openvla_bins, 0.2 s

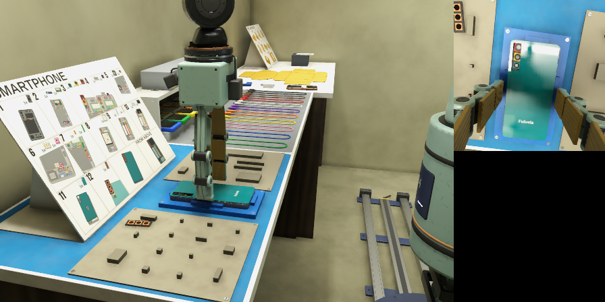R -30 57 801, 1 94 34, 26 -33 91, 84. Camera 1181, -1 -94 -35

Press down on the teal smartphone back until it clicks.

128 128 128 128 128 128 121
